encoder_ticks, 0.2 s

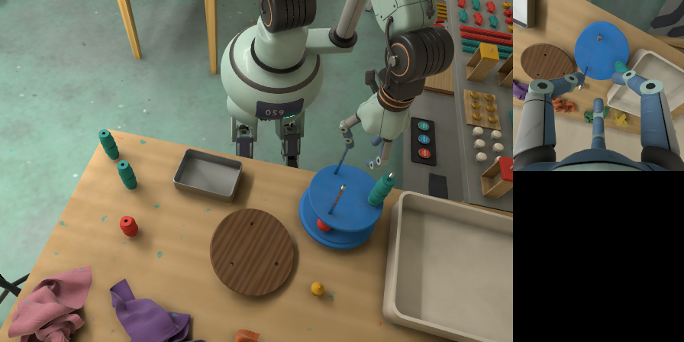R joints -14 7 105 -2 62 -48, 413 96 326, -1 -1 -100, 46 89 -1, 48, tips 0 -32 146, 27 16 147, -28 16 146. Torso joints 291. Base. Camera 828 -226 962, -51 12 -85, 13 99 6
1892,2129,3245,2022,2749,1501,48,0,-32,146,27,16,147,-28,16,146,291,0,0,2048

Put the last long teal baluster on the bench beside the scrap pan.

1835,2180,3185,2019,2753,1423,48,0,-32,146,27,16,147,-27,16,146,291,0,0,2048
